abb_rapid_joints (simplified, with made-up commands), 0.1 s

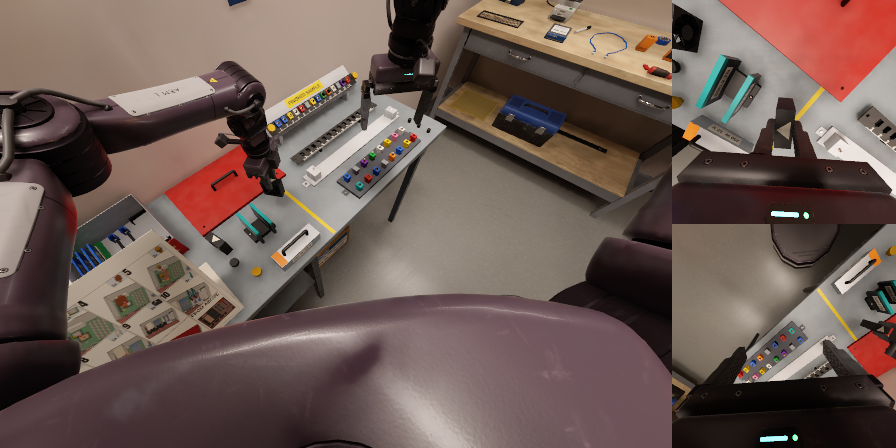R joints 135 27 -132 89 -74 39 142, 536 -203 340, 0 0 -100, 0 100 0, 110. L joints 94 13 -112 61 -73 13 28, 595 107 126, 0 0 -100, 94 -35 0, 24. Torso joints 813. Base. Camera 123 -11 666, 48 -8 -87, -17 -99 0
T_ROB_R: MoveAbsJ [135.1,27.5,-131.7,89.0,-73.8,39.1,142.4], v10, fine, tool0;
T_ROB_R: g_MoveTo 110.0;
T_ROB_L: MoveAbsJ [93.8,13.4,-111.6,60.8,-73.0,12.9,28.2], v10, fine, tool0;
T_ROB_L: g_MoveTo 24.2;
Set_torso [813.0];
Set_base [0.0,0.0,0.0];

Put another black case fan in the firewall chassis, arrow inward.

T_ROB_R: MoveAbsJ [135.0,27.5,-131.7,89.0,-73.7,38.9,142.5], v10, fine, tool0;
T_ROB_L: MoveAbsJ [100.0,14.6,-115.4,65.0,-72.8,18.1,28.0], v300, fine, tool0;
T_ROB_L: g_MoveTo 19.2;
Set_torso [814.3];
Set_base [0.0,-0.2,0.0];
